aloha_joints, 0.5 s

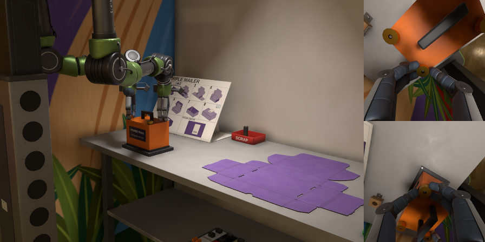R joints -20 -5 100 11 -57 162, 465 -63 946, 0 0 -100, -82 -57 1, 20, tips 0 -19 145, 12 18 147, -12 17 146. L joints -17 -3 98 38 -111 71, 380 62 945, 0 0 -100, -70 -71 0, 20, tips 0 19 145, 12 -19 146, -12 -18 146. Torso joints 813. Base. Camera -584 -1236 1285, 68 70 -22, 72 -70 1
[-0.303, -0.049, 1.703, 0.658, -1.931, 1.248, 0.16, 0.000, 0.019, 0.145, 0.012, -0.019, 0.146, -0.012, -0.018, 0.146, -0.349, -0.095, 1.753, 0.198, -0.990, 2.826, 0.16, 0.000, -0.019, 0.145, 0.012, 0.018, 0.147, -0.012, 0.017, 0.146, 0.813, 0.000, 0.000, 0.000]

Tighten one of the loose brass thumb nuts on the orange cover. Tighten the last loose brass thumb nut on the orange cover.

[-0.315, -0.227, 1.874, 0.598, -1.278, 2.072, 0.17, 0.000, 0.019, 0.146, 0.012, -0.018, 0.147, -0.012, -0.017, 0.147, -0.227, 0.044, 1.603, 0.686, -1.534, 1.739, 0.16, 0.000, -0.020, 0.146, 0.012, 0.016, 0.147, -0.012, 0.016, 0.146, 0.813, 0.000, 0.000, 0.000]
